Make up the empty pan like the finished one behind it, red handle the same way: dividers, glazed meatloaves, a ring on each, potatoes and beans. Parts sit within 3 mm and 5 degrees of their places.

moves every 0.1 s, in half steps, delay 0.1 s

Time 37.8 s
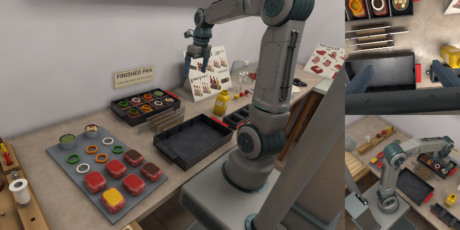C532 R534582476500600499573500569110e572501399

hold
B495500505
B482500518
B468499533
R502496494 B461499540
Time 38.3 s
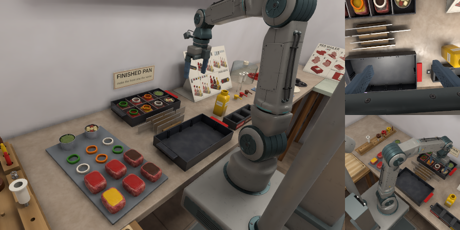C532 R534583471500600499571501570110e573501397

R500498496 B467499534
B483500517
B497500509
R498502506 B502500511
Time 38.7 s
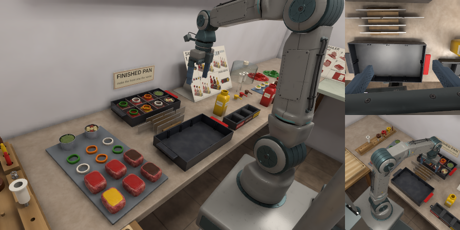C532 R534582457500600500565500576110e580501386

B501500524
R502498498 B500500538
R498500498 B500500549
B500500558
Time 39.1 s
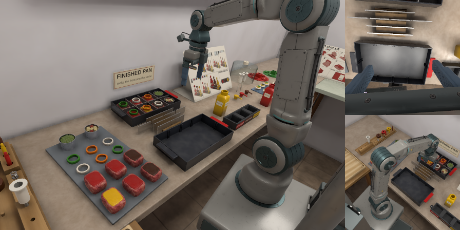C532 R527582453500600499559500581110e578501385

R498500498 B500500565
B500500571
B500500577
B500500581
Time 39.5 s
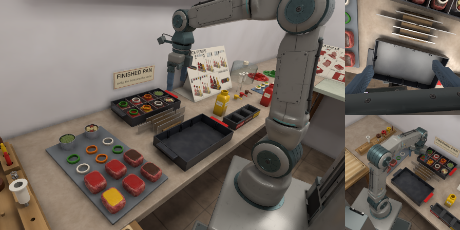C532 R510582437501600499543500590110e573501381

B500500584
B500500585
B500500584
B500500580
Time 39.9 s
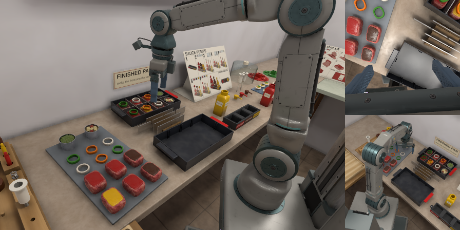C532 R494582413501600499520500598110e569501374

B500500576
B500500570
B500500563
B500500554
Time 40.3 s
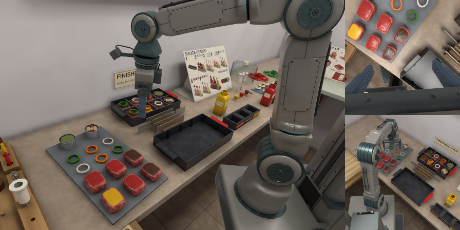C532 R485582389501600500499500600110e567501366

B500500544
B500500533
R500500502 B500500522
B500500511
